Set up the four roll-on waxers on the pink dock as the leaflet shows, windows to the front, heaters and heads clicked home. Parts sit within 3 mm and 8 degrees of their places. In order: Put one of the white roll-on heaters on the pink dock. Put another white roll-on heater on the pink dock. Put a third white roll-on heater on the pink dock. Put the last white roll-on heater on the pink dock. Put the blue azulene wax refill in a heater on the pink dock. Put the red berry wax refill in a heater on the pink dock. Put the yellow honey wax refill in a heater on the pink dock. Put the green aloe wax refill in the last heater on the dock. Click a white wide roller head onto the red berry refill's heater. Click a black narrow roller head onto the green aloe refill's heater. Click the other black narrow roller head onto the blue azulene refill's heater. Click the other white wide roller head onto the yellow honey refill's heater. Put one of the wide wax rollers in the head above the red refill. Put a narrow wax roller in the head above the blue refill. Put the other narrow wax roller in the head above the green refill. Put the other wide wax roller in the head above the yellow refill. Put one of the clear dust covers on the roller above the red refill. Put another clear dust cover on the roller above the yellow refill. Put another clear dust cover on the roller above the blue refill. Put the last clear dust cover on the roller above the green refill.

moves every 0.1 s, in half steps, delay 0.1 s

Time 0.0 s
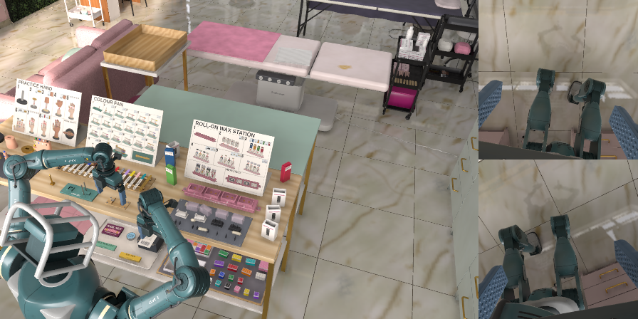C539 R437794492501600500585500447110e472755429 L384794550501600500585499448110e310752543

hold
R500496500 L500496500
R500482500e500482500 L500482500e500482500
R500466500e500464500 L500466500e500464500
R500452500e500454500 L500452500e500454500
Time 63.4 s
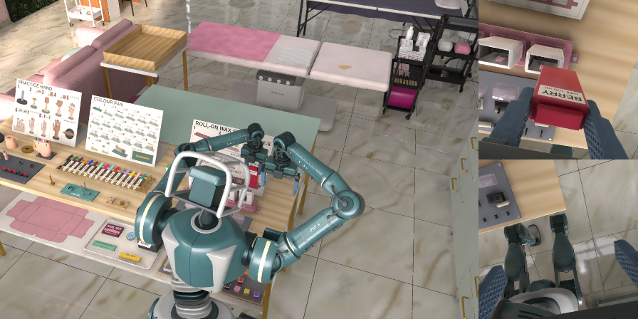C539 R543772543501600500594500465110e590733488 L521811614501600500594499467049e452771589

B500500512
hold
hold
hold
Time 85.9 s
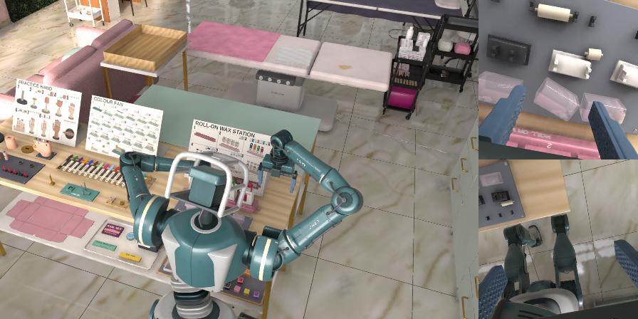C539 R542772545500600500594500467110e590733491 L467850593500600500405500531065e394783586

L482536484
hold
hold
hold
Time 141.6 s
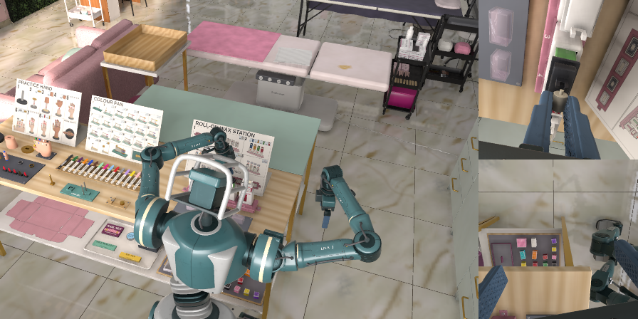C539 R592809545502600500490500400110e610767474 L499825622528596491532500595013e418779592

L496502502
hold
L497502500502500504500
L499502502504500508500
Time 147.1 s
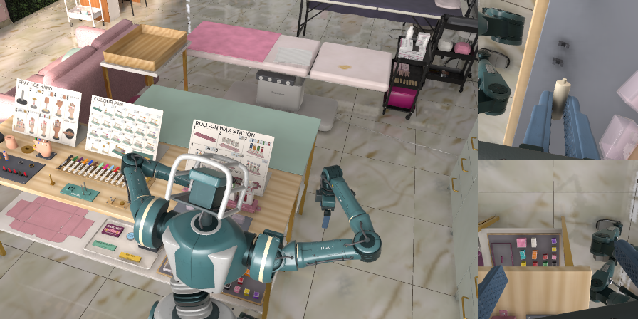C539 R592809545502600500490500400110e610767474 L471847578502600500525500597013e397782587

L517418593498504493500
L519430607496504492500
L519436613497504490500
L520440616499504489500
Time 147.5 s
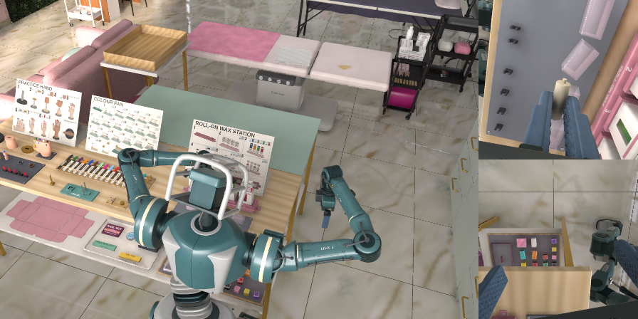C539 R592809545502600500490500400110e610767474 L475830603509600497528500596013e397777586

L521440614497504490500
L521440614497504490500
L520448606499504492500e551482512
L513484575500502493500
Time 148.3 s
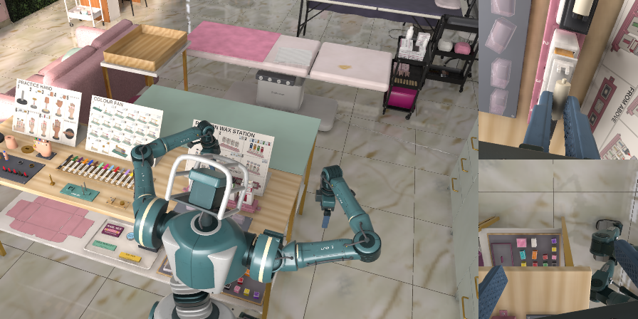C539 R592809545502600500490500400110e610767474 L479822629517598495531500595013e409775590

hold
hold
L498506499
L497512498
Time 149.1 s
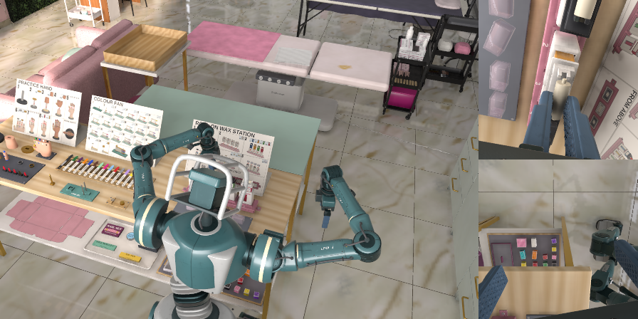C539 R592809545502600500490500400110e610767474 L479824629517598494532500595013e408777590

L497506500
L496502502
L497500500502500501500
L497500500502500504500
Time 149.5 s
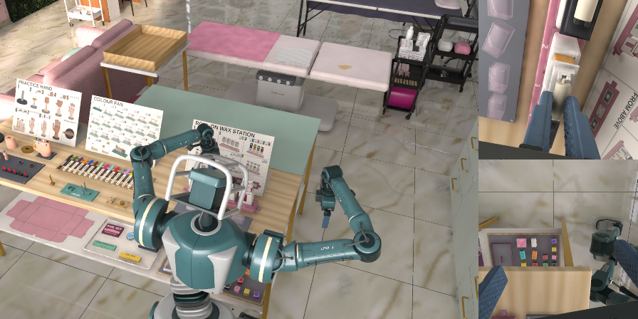C539 R592809545502600500490500400110e610767474 L478825629516599495531500595013e408777590

L499502502502500507500
L500504500503500510500
L500506500503500510500
L501506498502500507500
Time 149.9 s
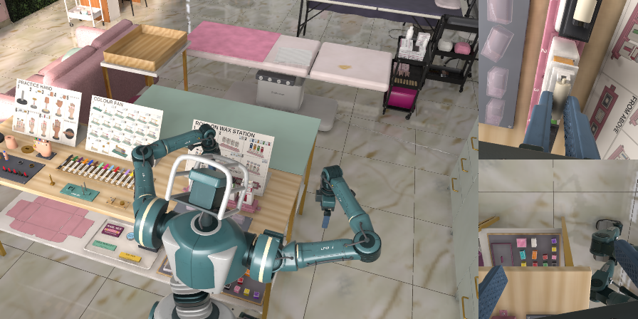C539 R592809545502600500490500400110e610767474 L478826629511599497531500595013e410776590

L503508500502500507500
L503508500503500510500
L500508500504500511500
L500508500506500512500
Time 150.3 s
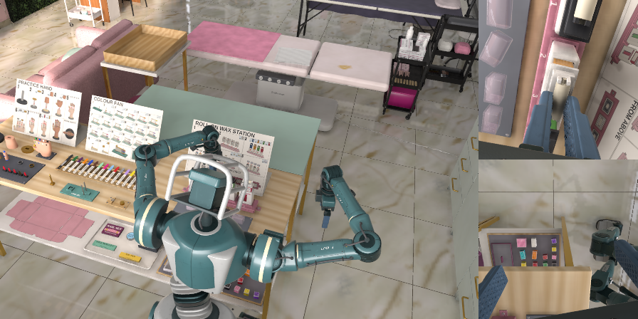C539 R592809545502600500490500400110e610767474 L478827629504600499531500595013e413775590

hold
hold
hold
L500500500
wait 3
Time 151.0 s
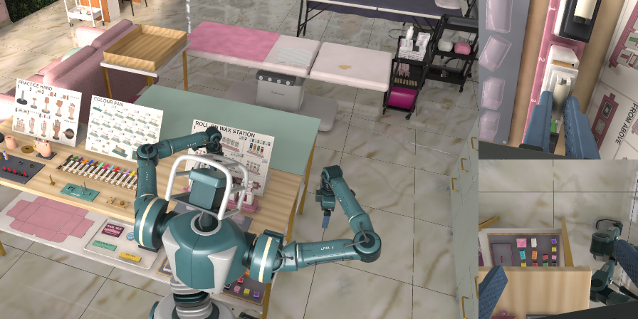C539 R592809545502600500490500400110e610767474 L479828629501600500531499595013e414775591

L500500500500500500510
hold
hold
hold
hold
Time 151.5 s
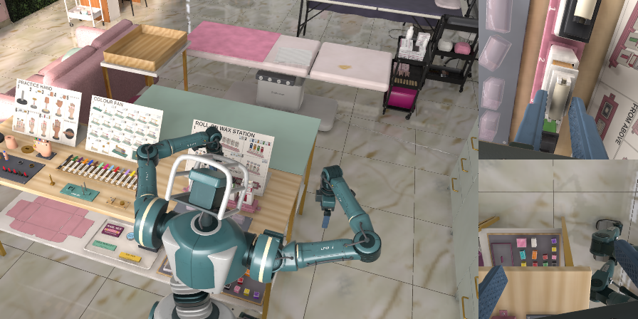C539 R592809545502600500490500400110e610767474 L479828629501600500531499595023e414775591

L502482497
L507460490500500500507
L528464461500502500500
L550486428499504502511
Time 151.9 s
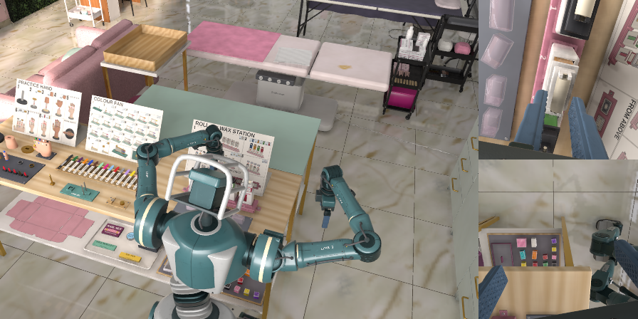C539 R592809545502600500490500400110e610767474 L480822627501600501531499595030e415772590

L568504408
L573512402500504500506
L574522400500504500500
L570528402500504500504
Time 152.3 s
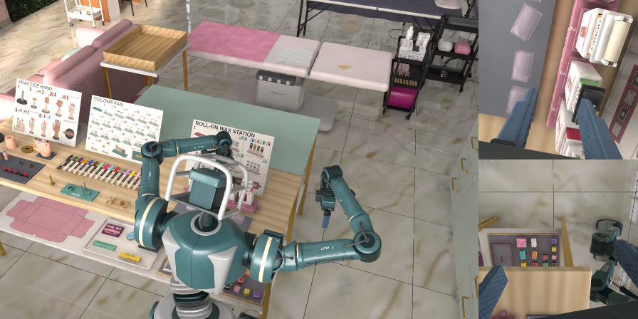C539 R592809545502600500490500400110e610767474 L496824605500600501534499594043e423772591

L563548415e554508501
L553574427498504499500
L535598451
L518608473
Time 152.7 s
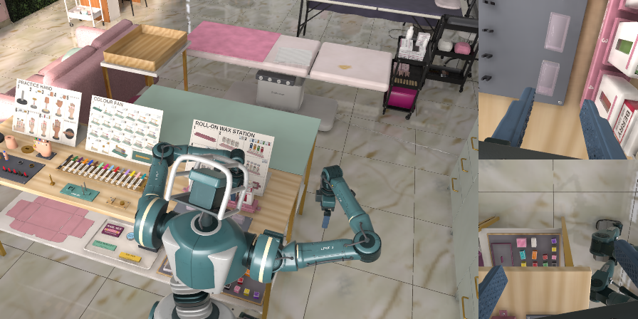C539 R592809544502600500490500400110e610767474 L507836591500600500536500593047e433776592

L504594491
L500570497
L500538500
hold
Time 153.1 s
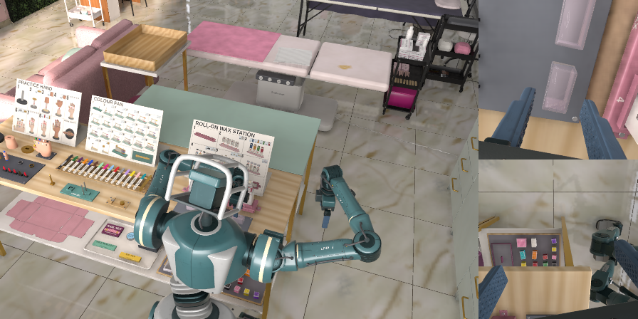C539 R592809545502600500490500400110e610767474 L508854589500600500536500593047e435784592

hold
hold
hold
L502518501
L502534504
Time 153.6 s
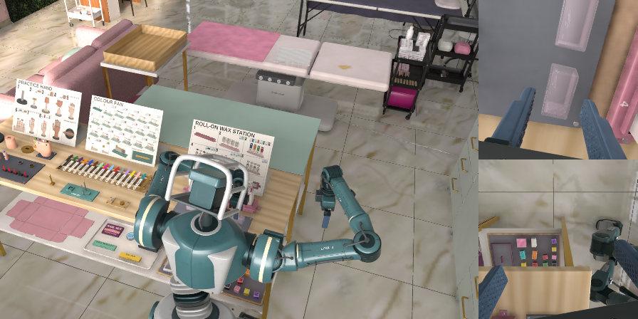C539 R592809545502600500490500400110e610767474 L508855589501600500536500593047e435785592

L502540501
L500534500500500500476
L500520500
hold
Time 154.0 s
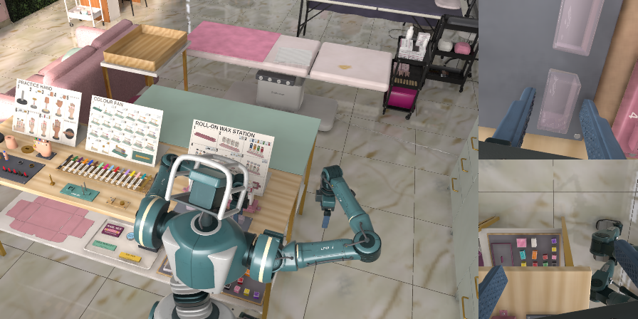C539 R592809545502600500490500400110e610767474 L509862590500600500536500593033e436789592

hold
hold
hold
L500496500
L500474500500500500490
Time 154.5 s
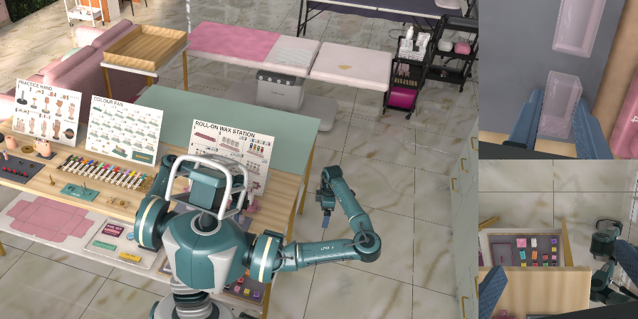C539 R592809545502600500490500400110e610767474 L509862590500600500536500593030e436789592

L500444500
L500412500
L500390503e495442496
L506380512e498436493
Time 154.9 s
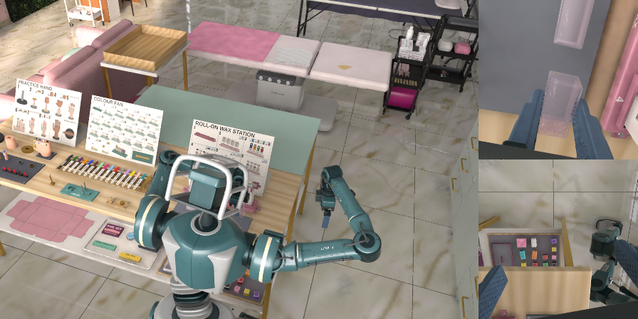C539 R592809545502600500490500400110e610767474 L509842590501600500536500593030e434780592

L511382526502498497500e502442491
L521396551508498493500e506450489
L529412577510496490500
L535430592513496487500
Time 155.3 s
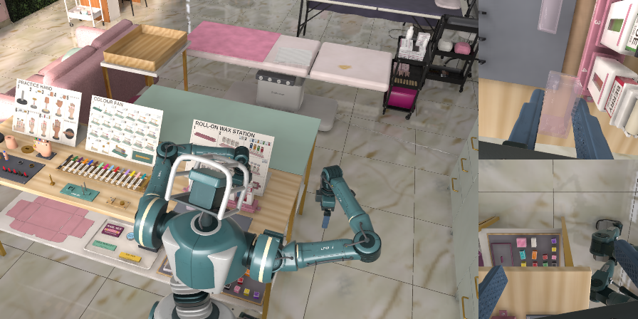C539 R592809544502600500490500400110e610767474 L513821602506600505534493594030e435770590

L536448598515494487500
L528486572512496491500
L515520539506498495500
L506526515
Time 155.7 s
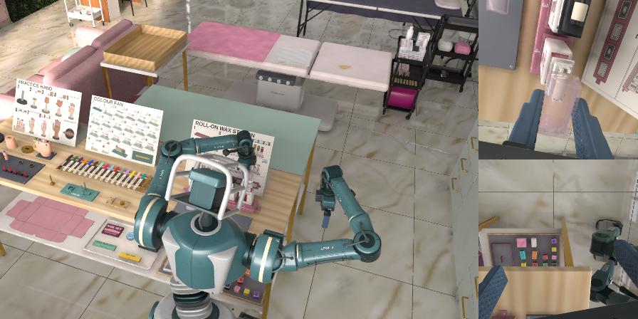C539 R592809545502600500490500400110e610767474 L518819615511599512531485594030e440769589

hold
hold
hold
L498506499
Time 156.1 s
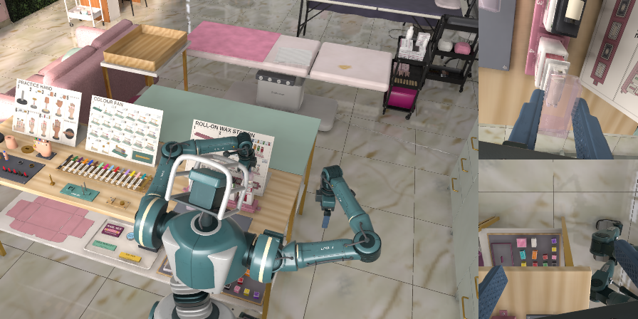C539 R592809545502600500490500400110e610767474 L518820615512599512531485594030e440770590

L498510499
L500514497
L500516497
L497516498
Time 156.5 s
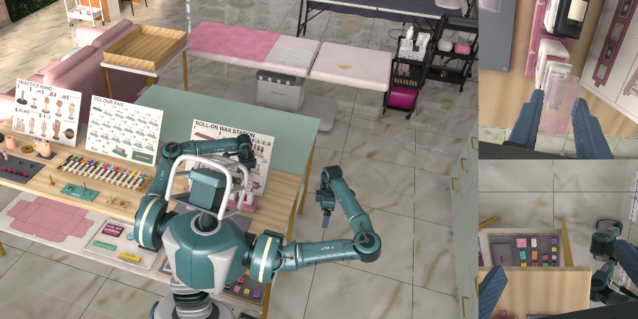C539 R592809545502600500490500400110e610767474 L518822615512599512531485594030e439771590

L497516498
L498514499
L500512500
L503506502
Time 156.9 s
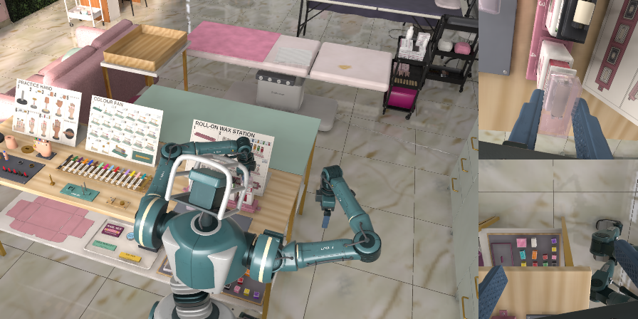C539 R592809545502600500490500400110e610767474 L517825615512599512531485594030e439773590

L506504505499500502500
L506504505495500506500
L503506502491500508500
L502508501487500510500
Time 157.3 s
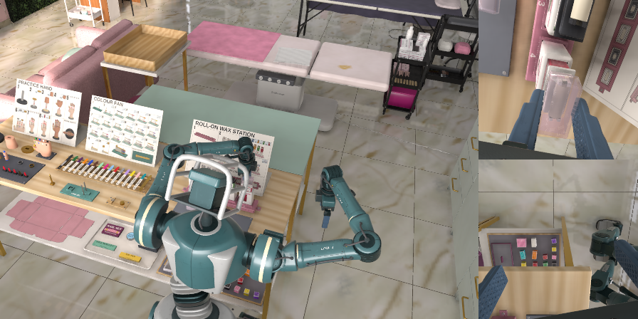C539 R592809545502600500490500400110e610767474 L518826616508599508532490594030e442773590

L500510500487500510500
L500510500490500510500
L500510500494500508500
hold
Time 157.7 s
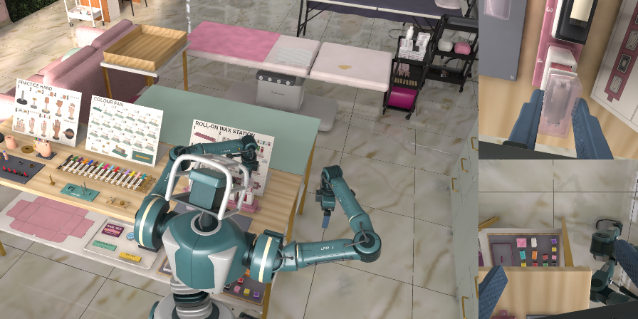C539 R592809545502600500490500400110e610767474 L518828616501600501532499595030e448775589

L498502499499500502500
hold
hold
hold
L500502500500500500510
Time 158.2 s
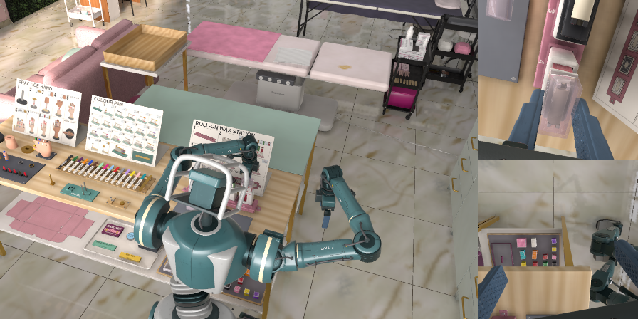C539 R592809545502600500490500400110e610767474 L518828615501600500532500595030e448775589

hold
hold
hold
L500494500
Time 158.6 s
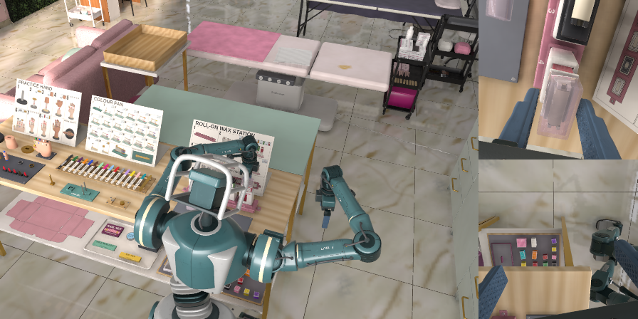C539 R592809545502600500490500400110e610767474 L518829615501600500532500595040e448775589

L499472502
L493448500500502500500
L463438489500508500500
L427450480499516502504
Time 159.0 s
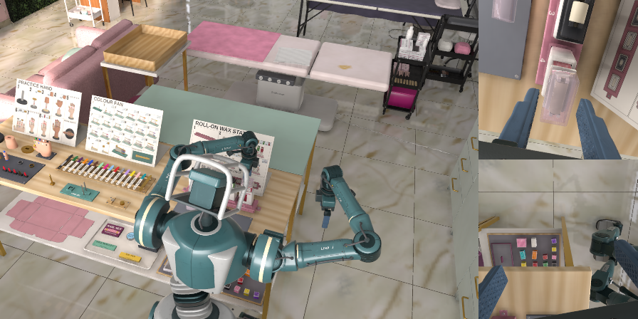C539 R592809545502600500490500400110e610767474 L513818614501600500536500593040e445771589

L399488473499520502500
L388528469500524500505
L383552468500524500500
L384558467497524500500
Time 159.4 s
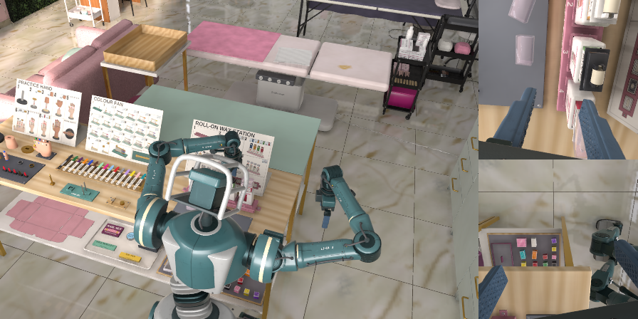C539 R592809545502600500490500400110e610767474 L490824608501600501551499586045e420772591

L392566467497522500500e387528486
L403580471499520502503
L426598478499516502500
L453608486499510502500
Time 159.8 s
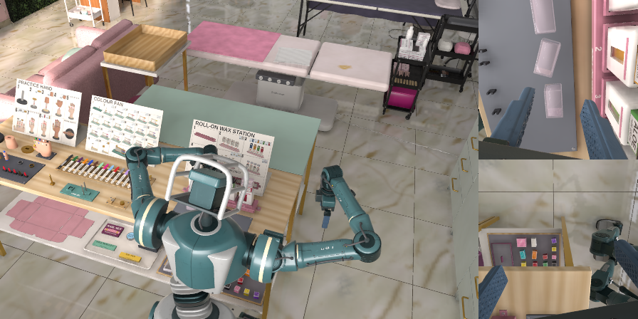C539 R592809544502600500490500400110e610767474 L472842602501600500562499579048e400779588

L478594493499506502500
L492568497
L498534499
hold
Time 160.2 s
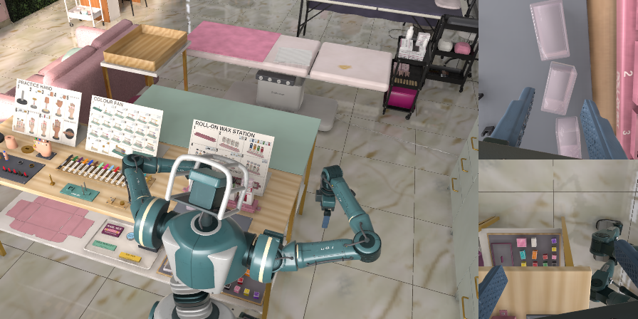C539 R592809545502600500490500400110e610767474 L470854601500600500563500578048e398786587

L500500500
hold
L502502501
L502518501
L502534501
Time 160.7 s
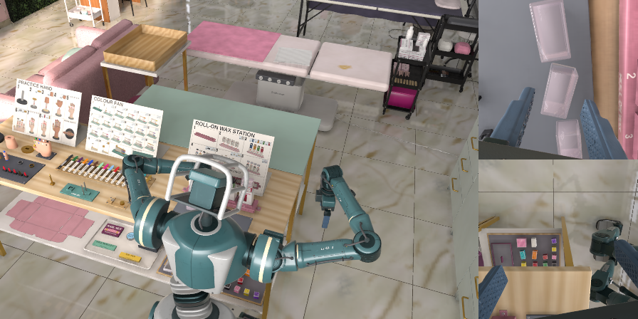C539 R592809545502600500490500400110e610767474 L471855602500600500563500578048e398787588

L500540500
L500534500500500500474
L500520500
hold
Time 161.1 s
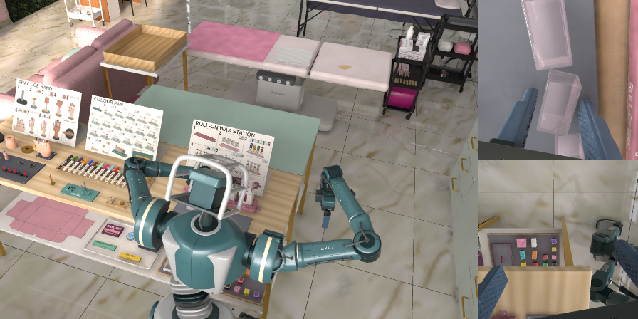C539 R592809545502600500490500400110e610767474 L471862602500600500563500578033e399790588

L500500500
hold
hold
L500496500
L500472500500500500490
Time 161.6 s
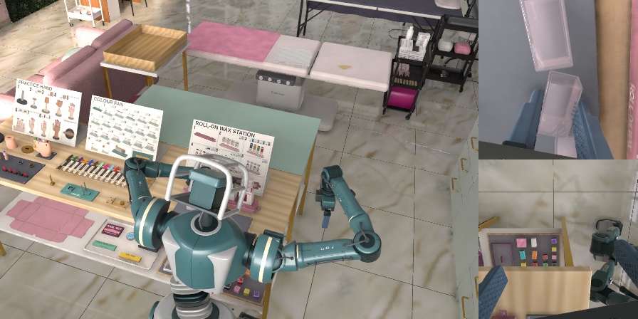C539 R592809545502600500490500400110e610767474 L471861602500600500563500578030e399790588

L500442500e492468497
L500410500e491452496
L500386503500498500500
L503376510501496498500
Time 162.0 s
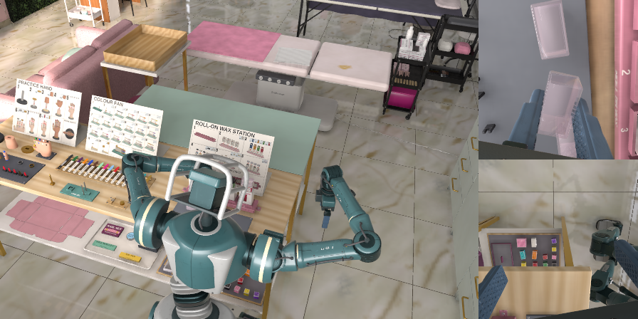C539 R592809545502600500490500400110e610767474 L471845602501600500563499578030e398782587

L506378522502492497500
L514392551505480494500
L522410580507468490500
L528434602511462486500
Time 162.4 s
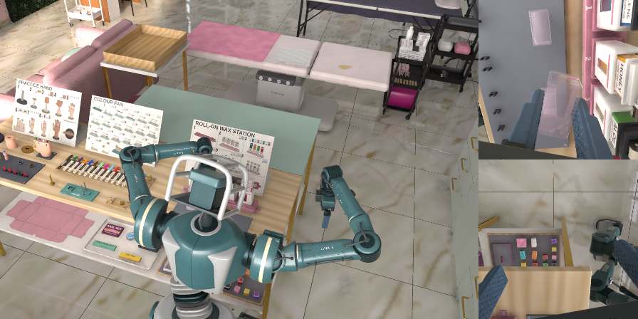C539 R592809545502600500490500400110e610767474 L474820614506600505548493587030e400773587

L530456606512460484500e532482507
L522494580510470487500
L512524544508482493500
L504528518
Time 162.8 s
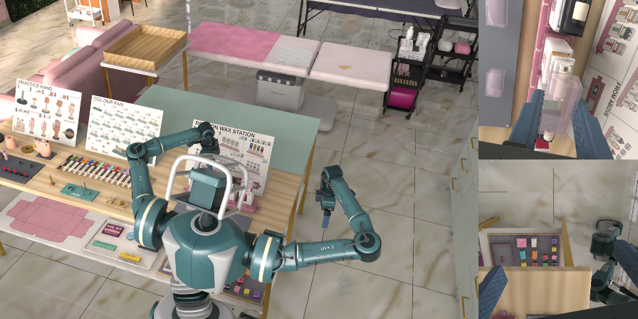C539 R592809545502600500490500400110e610767474 L477818628511599512531485594030e405772588

hold
hold
hold
L498506499
L500512497
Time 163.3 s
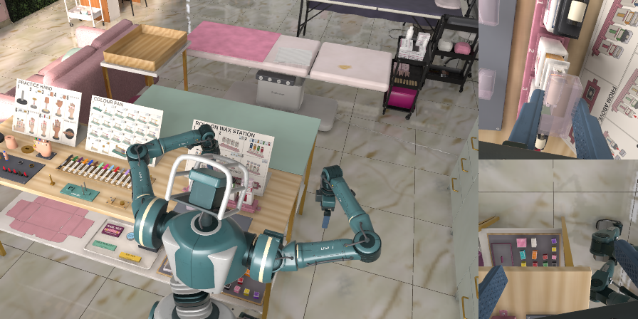C539 R592809545502600500490500400110e610767474 L477820629512598513530484594030e405773588

L498516496
L500516497
L498516499
L498516499
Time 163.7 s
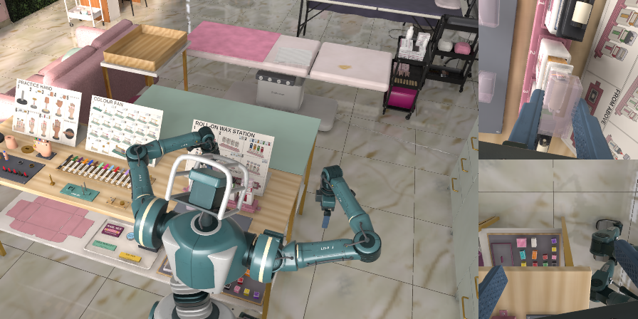C539 R592809545502600500490500400110e610767474 L477823628512598513530484594030e404775588

L498514499
L500512500
L503506502
L505504504497500500500
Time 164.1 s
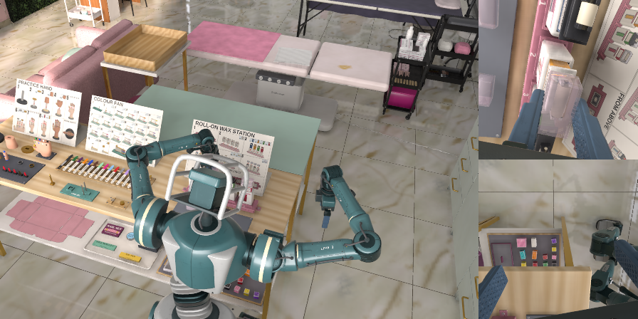C539 R592809545502600500490500400110e610767474 L477826628512599513530484594030e404776588

L505504504494500505500
L503506502490500510500
L502508501487500513500
L500510500489500511500
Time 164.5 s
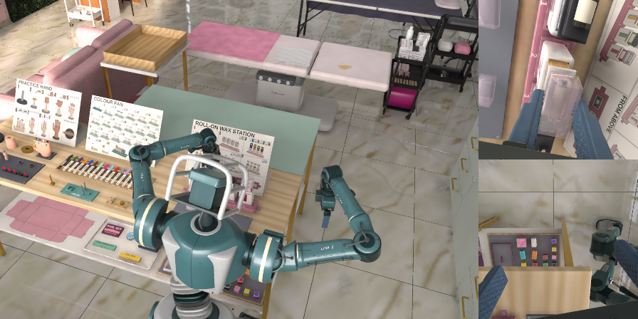C539 R592809545502600500490500400110e610767474 L478827629506600506531493595030e409776590

L500512500490500510500
L500510500492500507500
L500506500
hold
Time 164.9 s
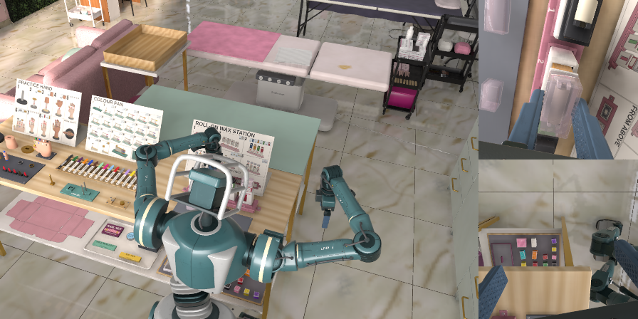C539 R592809545502600500490500400110e610767474 L478828629501600500531500595030e413776591

hold
L500504500500500500510
hold
hold
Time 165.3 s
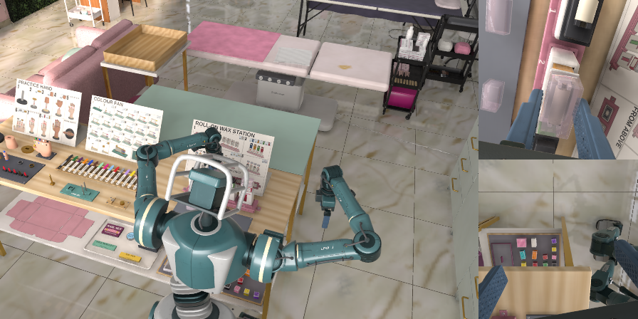C539 R592809545502600500490500400110e610767474 L478829629500600500531500595040e414776591

hold
L497484500
L497456500
L484440485
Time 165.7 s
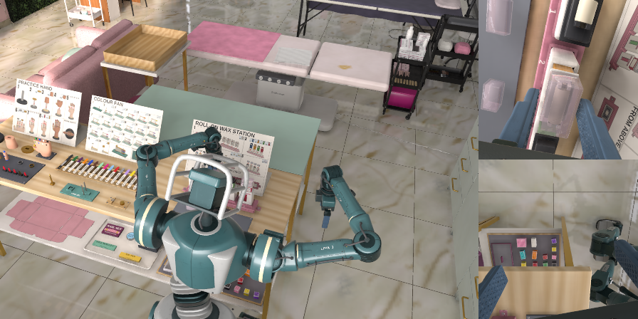C539 R592809545502600500490500400110e610767474 L477825629501600500531500595040e413775591

L459444458500498500503
L432476438500498500506
L419520428500498500500e399506468
L422564430
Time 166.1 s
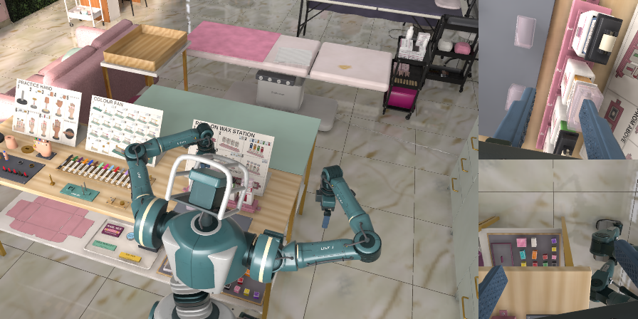C539 R592809545502600500490500400110e610767474 L464822616501600501530498596046e398773586

L435592437497498500500
L452610454497498500500
L471620473
L487608487500500500503
